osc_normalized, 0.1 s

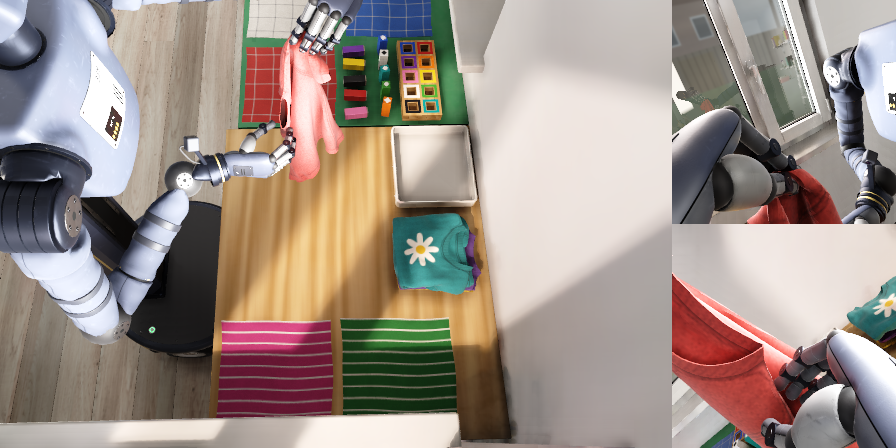R 394 68 1021, 49 86 -14, 87 -50 0, 26, tips 15 26 124, 21 68 125, 4 67 125, -13 68 122, -28 70 109. L 451 93 1264, -54 -35 -77, 26 80 -54, 0, tips 13 -44 125, 23 -52 126, 2 -52 127, -13 -47 122, -28 -49 109. Base. Camera 487 -534 1985, 2 37 -93, 100 -3 1

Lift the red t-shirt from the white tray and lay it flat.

[0.007, -0.001, 0.005, 0.000, 0.000, 0.000, 0.60, 0.000, 0.009, 0.000, 0.000, -0.008, 0.000, 0.000, -0.008, 0.000, 0.000, -0.011, 0.000, 0.000, -0.012, 0.000, 0.000, 0.000, 0.000, 0.000, 0.000, 0.000, 1.00, 0.000, 0.000, 0.000, 0.000, 0.000, 0.000, 0.000, 0.000, 0.000, 0.000, 0.000, 0.000, 0.000, 0.000, 0.000, 0.000, 0.000, 0.000]
